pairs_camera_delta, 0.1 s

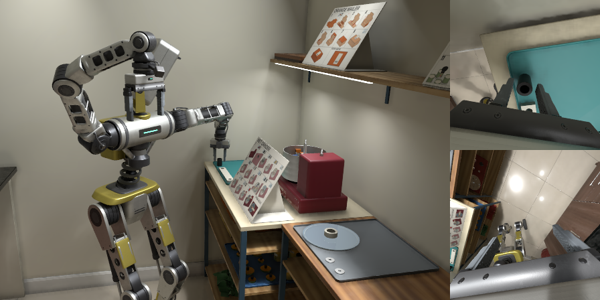R -237 -108 1209, -2 96 27, -60 21 -77, 110. L -31 54 2383, -2 96 27, 99 6 -14, 46. Base. Camera 749, 2 -96 -27

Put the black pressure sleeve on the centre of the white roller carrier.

R: position x=+0 y=+0 z=+0 | L: position x=+0 y=+2 z=+1 rotation rx=+0.0 ry=+0.0 rz=+0.0 | base forward=+0 left=+0 turn_left=+0.0
